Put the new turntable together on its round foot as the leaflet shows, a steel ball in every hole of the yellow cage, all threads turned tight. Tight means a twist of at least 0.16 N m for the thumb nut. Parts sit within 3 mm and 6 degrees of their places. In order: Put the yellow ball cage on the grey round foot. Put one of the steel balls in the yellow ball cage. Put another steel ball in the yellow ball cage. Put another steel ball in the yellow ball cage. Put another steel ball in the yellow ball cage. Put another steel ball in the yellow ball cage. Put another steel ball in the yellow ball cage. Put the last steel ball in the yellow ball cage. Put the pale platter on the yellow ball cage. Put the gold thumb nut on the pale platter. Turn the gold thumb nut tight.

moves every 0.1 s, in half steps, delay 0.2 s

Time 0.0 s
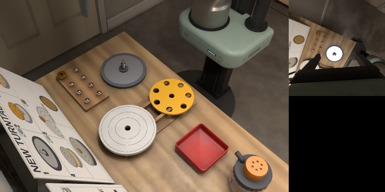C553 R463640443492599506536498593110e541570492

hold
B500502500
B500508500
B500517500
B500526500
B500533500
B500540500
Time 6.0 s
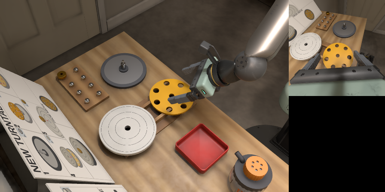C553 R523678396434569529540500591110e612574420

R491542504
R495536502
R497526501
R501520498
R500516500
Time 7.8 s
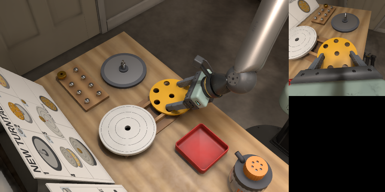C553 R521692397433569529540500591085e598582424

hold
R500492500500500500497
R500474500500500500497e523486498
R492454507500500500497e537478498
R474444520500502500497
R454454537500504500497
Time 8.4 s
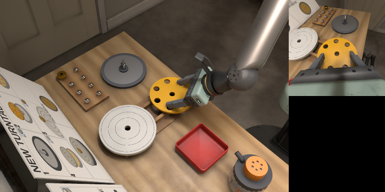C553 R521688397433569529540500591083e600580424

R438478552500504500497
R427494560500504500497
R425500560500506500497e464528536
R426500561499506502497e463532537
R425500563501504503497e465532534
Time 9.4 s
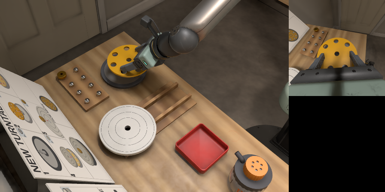C553 R486681426437569535548500587083e593589436

R494508504502500501497
R500502500500500500497
R503500499500500500497
R501500498500500500497
R501504498500500500497
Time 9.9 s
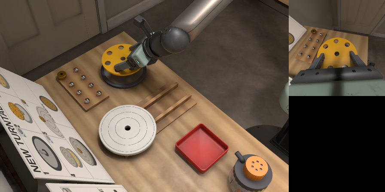C553 R483683429437569536549500587083e589592438

R500514500500500500497
R500522500500500500497
R500522500500500500497
R500520500500500500497
R500524500500500500497
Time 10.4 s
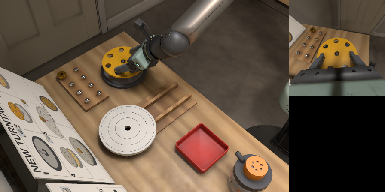C553 R483687429437569536549500587083e588593438

R500526500500500500497
R500524500
R500516500500500500497
hold
R500500500500500500497
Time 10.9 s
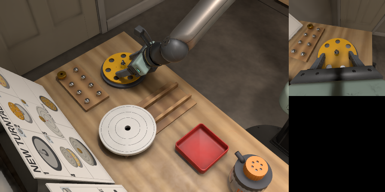C553 R483692429436568536549500587075e584596438

hold
R500500500500500500497
R500500500
hold
hold
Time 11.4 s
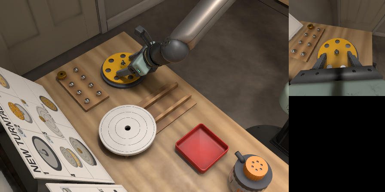C553 R483692429436568536549500587069e585596438

hold
R500492500
R500474500500500500497
R494456490
R482446469501500503500
R471454447504500504500e490498475
R462476429505500507500e469518469
R455496417504500509500e455530461
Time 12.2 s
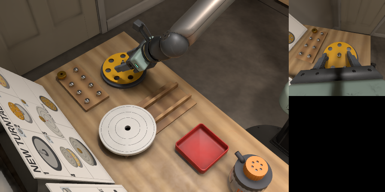C553 R481684426436568536549500587066e587593435

R454502414504500509500e451534455
R461500426504500509500e459530457
R472500445504500506500e470524467
R482500469503500504500
R491500487
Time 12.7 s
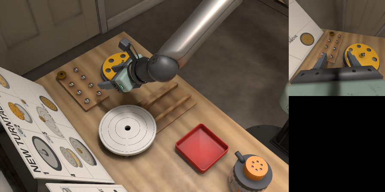C553 R469681405431561539549500587066e576600425

hold
hold
hold
R493514505499500502462
R483528512
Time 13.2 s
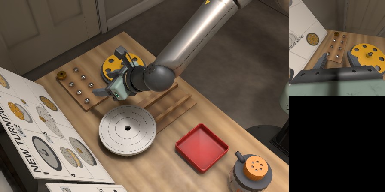C553 R467681400430560539549500587066e574602422

R475538514
R476542512
R485538508
R495528502
R500524500e491516504
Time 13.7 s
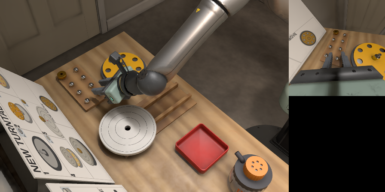C553 R462690404430559539549500587028e569608422

R500520500
R499512502
hold
hold
hold
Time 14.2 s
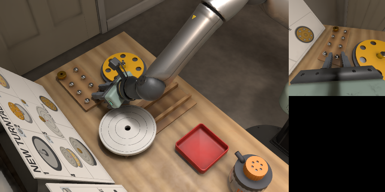C553 R462695404430559539549500587028e567611422

R500500500502500501493
hold
R500500500500500500493
R502500501
R500500500500500500493
R500500500
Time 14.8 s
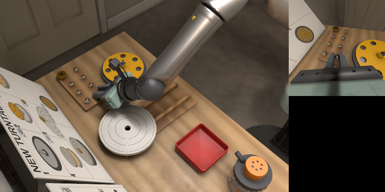C553 R462695404429559540549500587017e567612422

R500488500
R500466500
R510444507
R526430520499500497500e541450521
R548440538497500496500e553442533
R568470557497500496500e562440536
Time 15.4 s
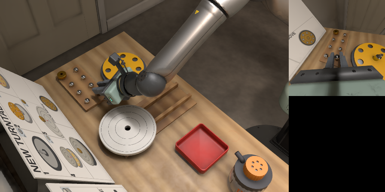C553 R462688404429559540549500587016e570607422

R581492566497500496500e565444535
R585500570498500495500e567448532
R581508566498500495500e562456524
R570520556498500495500e547470522
R551532541
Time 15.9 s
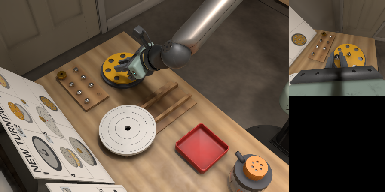C553 R481680419431562538548500588016e587591431

R525542522
R508544506
R502540501
R502528501
hold
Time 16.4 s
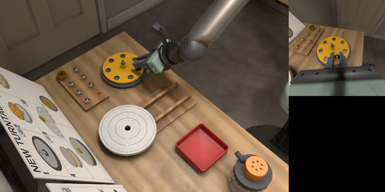C553 R493688428433564538548500588016e591589436

hold
hold
hold
R498500499500500500511
hold
R500500500
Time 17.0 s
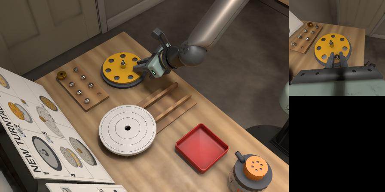C553 R493692428433564538548500588016e589591437

hold
hold
hold
hold
hold
R500490500
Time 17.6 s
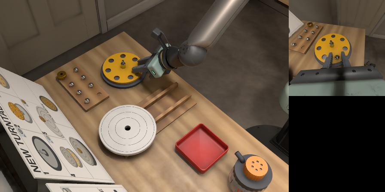C553 R493692428433564538548500588027e589591437

R500470500
R488454494e518484491
R463448484e505494489
R438458473501500503500e480512486
R420478464502500505500e452532485
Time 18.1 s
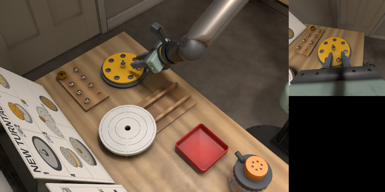C553 R491685427433564538548500588027e592589435

R410496461503500504500e437548484
R406500459503500504500e435554478
R409504458502500505500e437558475
R414510461502500505500e440560472
R432520470e450556475
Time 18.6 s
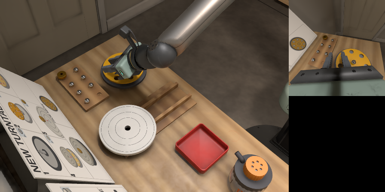C553 R467681417431561539549500587027e580598431

R460534482501500503500e463544484
R481542493e475532492
R493540496e484522496
R499536497e489518499
R500532500
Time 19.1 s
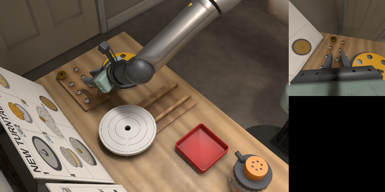C553 R455689412430559540549500587027e568611425

R501524503
R500510500
hold
hold
hold
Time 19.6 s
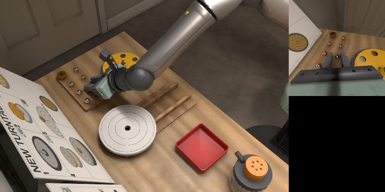C553 R455695412429559539549500587027e565615425

R500500500500500500493
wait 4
R500500500500500500493
hold
R500500500500500500493
hold
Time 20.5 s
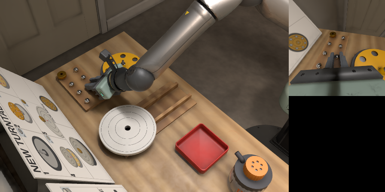C553 R455695412429559539549500587017e565615425

hold
R500488500
R500470500
R508450502
R521434506e532456512
R546438512499500497500e545444518
R574466517e554438521
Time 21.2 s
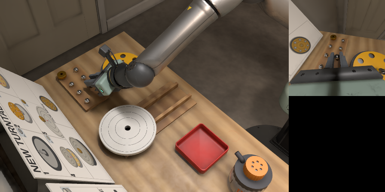C553 R455689412429559539549500587016e568611425

R591488519499500497500e560438519
R596498522498500495500e562442516
R588510522e552454513
R571526518497500496500e535472511
R548538511e513492509
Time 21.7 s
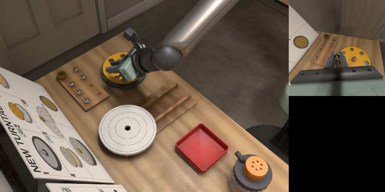C553 R475680416431561538548500588016e583595430

R523540507
R505540503
R500536500
R501524498
R500510500
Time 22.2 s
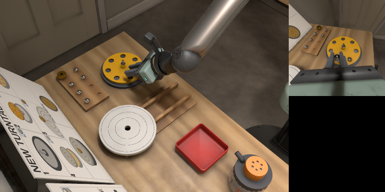C553 R486689419431562538548500588016e585593432

hold
R500500500
hold
R500500500500500500511
hold
hold
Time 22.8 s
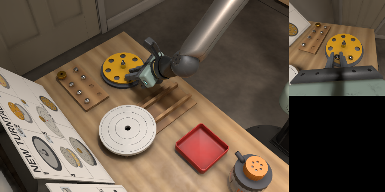C553 R486692419432562538548500588016e584595432

hold
R500490500
R500472500
R487456500
R463446502e506492496
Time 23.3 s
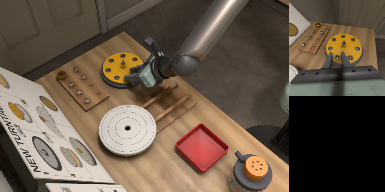C553 R486691419432562538548500588027e584594432

R439456501502500501500e484514501
R416478502
R403496500503500504500
R401500501
R407504502503500504500
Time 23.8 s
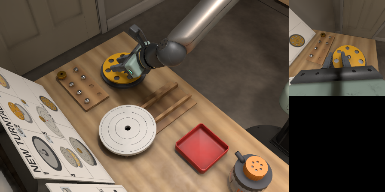C553 R474680419431562538548500587027e582596431

R413514503502500505500e446566491
R432524501
R459536502
R483538498
R496538500
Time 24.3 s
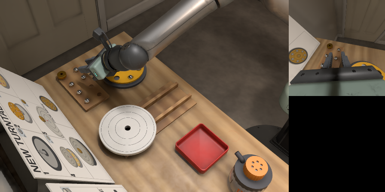C553 R450684420430560539549500587027e568612428

R500534500
R501532498
R500522500
R500510500
hold
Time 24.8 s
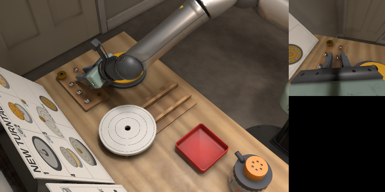C553 R447693420429559539549500587027e564618427

hold
hold
R500500500500500500493
hold
hold
R500500500500500500493
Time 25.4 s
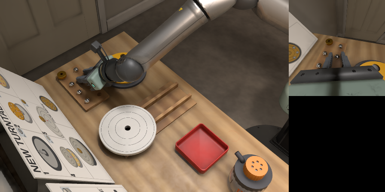C553 R447695420429559539549500587025e564619427

hold
R500500500500500500493
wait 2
R500488500
R500470500e508490506
R509448505e519474512
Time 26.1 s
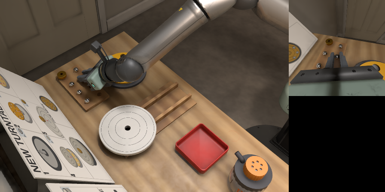C553 R447695420429559539549500587016e564619427

R523432512e531452514
R547438522499500497500e546438521
R572468534e555434528
R588490543499500497500e562436532
R593498543497500496500e564440528
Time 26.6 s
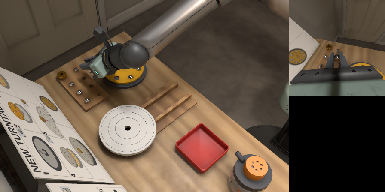C553 R453681423430559539549500587016e571609430

R595500543e565444522
R595502543497502496500e565446517
R586510539498502495500e555458515
R570524533
R548538524
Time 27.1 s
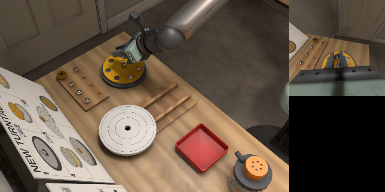C553 R478680434431561538549500587016e589592437

R523542512
R507542504
R502536501
R500526500
hold
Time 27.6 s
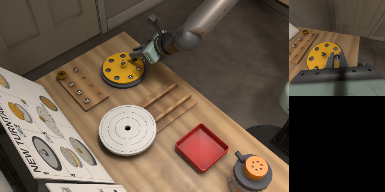C553 R489689439432562539549500587016e592591440

R500502500
hold
hold
R500500500500498500511
hold
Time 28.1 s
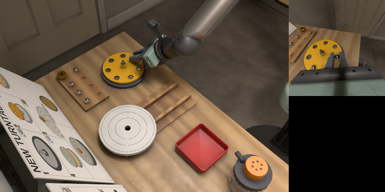C553 R489692439432563539549500587016e590593441

hold
hold
R500490500
R500470500e516486495
R488454496e516484490
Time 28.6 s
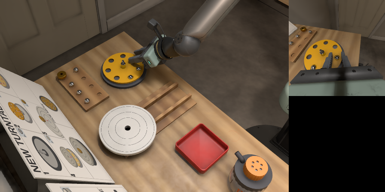C553 R489692439432563538548500588027e590593441

R463446493e505490485
R437456486
R418480481501500503500
R406496477
R404500478503500504500e436556490
